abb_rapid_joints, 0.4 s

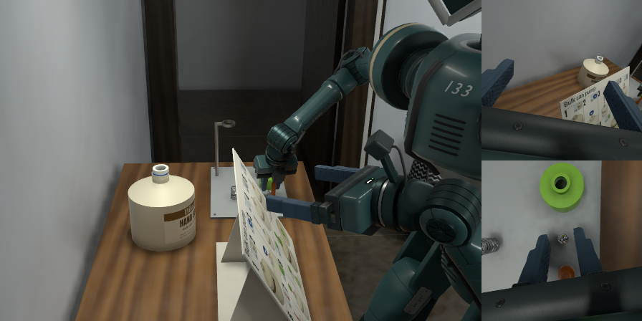R joints -33 71 -4 112 -146 77 123, 255 -521 37, -2 -45 -89, -100 0 2, 30. L joints 18 38 13 130 -93 68 -17, 440 195 437, 60 -78 -19, -80 -60 -2, 110. Torso joints 416. Base. Camera 694 850 821, -22 -87 -44, -97 24 1
T_ROB_R: MoveAbsJ [-33.0,71.5,-3.8,111.9,-146.0,77.0,122.9], vmax, fine, tool0;
T_ROB_R: g_MoveTo 29.7;
T_ROB_L: MoveAbsJ [18.0,38.5,12.6,129.6,-92.8,68.4,-17.3], vmax, fine, tool0;
T_ROB_L: g_MoveTo 110.0;
Set_torso [416.0];
Set_base [0.0,0.0,0.0];

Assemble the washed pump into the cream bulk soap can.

T_ROB_R: MoveAbsJ [-31.2,70.4,-5.9,109.6,-147.0,75.6,122.0], vmax, fine, tool0;
T_ROB_L: MoveAbsJ [17.9,38.5,12.5,129.6,-92.8,68.4,-17.4], vmax, fine, tool0;
